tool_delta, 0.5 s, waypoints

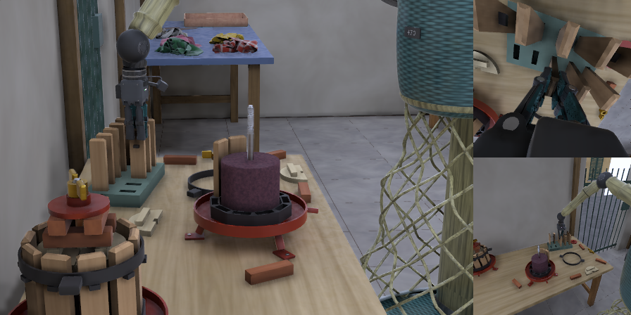R -268 481 1818, 0 100 0, 13 0 99, 13. Base. Camera 1363, 0 29 96, 100 0 0

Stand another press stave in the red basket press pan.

R499494457500500500487 B500500500
